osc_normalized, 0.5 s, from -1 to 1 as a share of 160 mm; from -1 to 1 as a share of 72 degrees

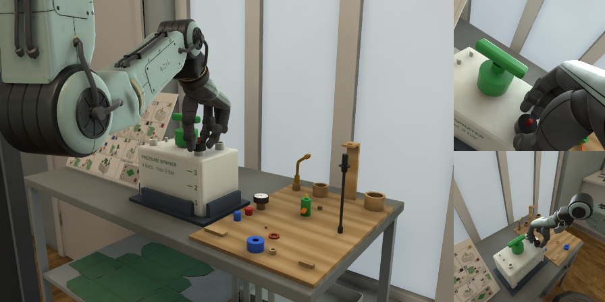R 169 429 183, -15 8 -99, 51 86 -1, 34, tips 19 29 149, 31 82 150, 8 82 150, -13 48 79. Base. Camera 301 -458 385, -7 97 -24, 100 7 -1

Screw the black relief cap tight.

[0.002, 0.000, -0.003, 0.000, 0.003, 0.394, 0.41, 0.000, 0.000, 0.000, 0.000, 0.000, 0.000, 0.000, 0.000, 0.000, 0.000, 0.000, 0.010, 0.000, 0.000, 0.000]
